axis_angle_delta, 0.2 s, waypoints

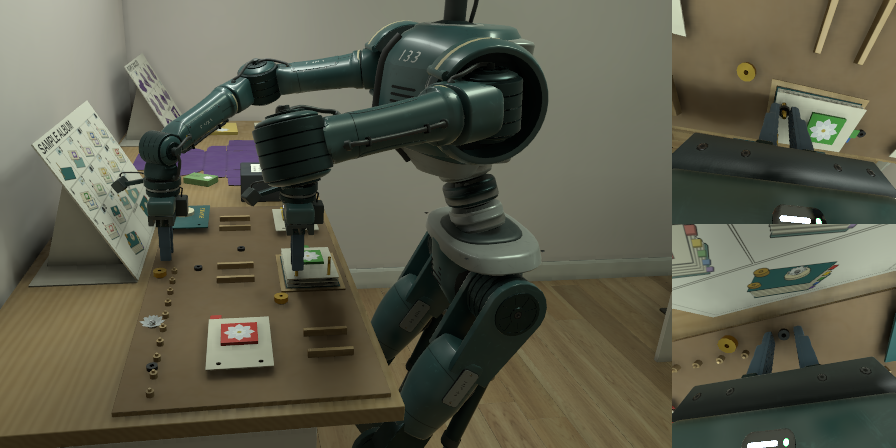R 545 -98 26, 1 1 -100, -3 -100 -1, 28. L 301 46 59, 0 0 -100, -2 -100 0, 15. Base. Camera 414 1057 527, -17 -92 -36, -99 17 3

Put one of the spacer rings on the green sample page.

right position: 0.0 0.0 -0.5; rotation: -0.99 -0.17 0.00 0.5; gripper: 1.1
left position: 0.0 0.0 -1.4; rotation: -0.59 -0.76 -0.25 0.1; gripper: 2.8
base: 0.0 0.0 0.0
